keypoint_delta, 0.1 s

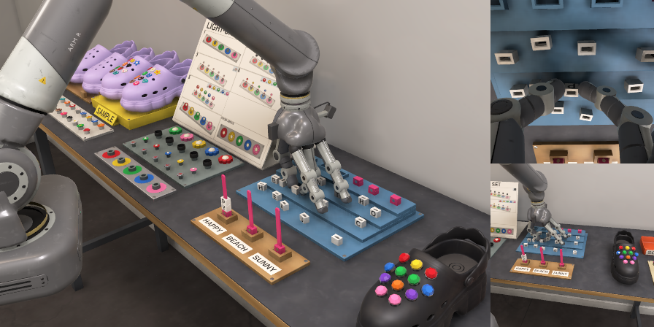R 66 633 1133, 0 100 0, 53 0 -85, 15, tips 0 -21 176, 30 119 162, 0 17 178, -30 119 162. Base. Camera 666, -3 45 89, 100 7 0

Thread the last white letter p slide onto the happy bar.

R492481497506501486495501514t500503499i500493505m500496499r500495504 B500500500
